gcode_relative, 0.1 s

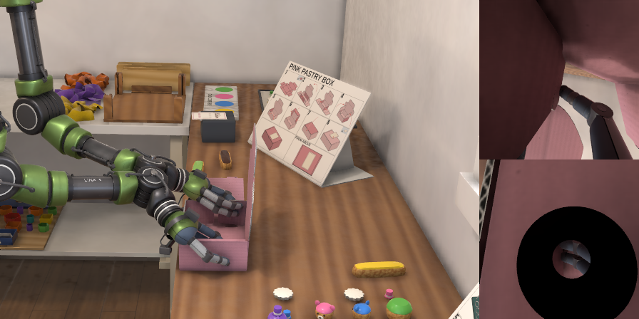R 585 -166 893, 81 -11 -57, 11 99 -3, 5, tips 0 -14 144, 12 8 143, -12 8 144. L 614 55 915, 89 -30 -35, 29 95 -9, 0, tips 0 7 144, 12 -7 146, -12 -7 147. Base. Camera 555 -1640 1690, 4 93 -36, 100 -3 3

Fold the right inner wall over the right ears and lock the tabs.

T1 G91 G1 X0.0 Y0.0 Z0.0 A0.0 B0.0 C0.0 S0.0
T2 G91 G1 X0.0 Y0.0 Z0.0 A0.0 B0.0 C0.0 S0.5
